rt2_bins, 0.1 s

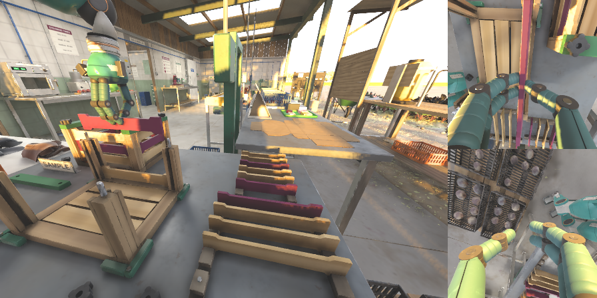R 300 -322 250, 0 1 -100, -89 46 0, 20, tips 0 -19 145, 12 18 146, -12 18 147. L 246 543 226, -8 -6 -99, 82 56 -10, 1, tips 0 9 144, 12 -9 146, -12 -9 146. Base. Head 46 24. Camera 172 66 315, 63 65 -41, 72 -70 0

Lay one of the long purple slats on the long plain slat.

0 128 128 128 128 128 128 214 128 128 128 128 128 128 128 128 128 128 126 124 130 131 128 255 128 129 129 128 128 128 128 128 128 128 128 128 128 128
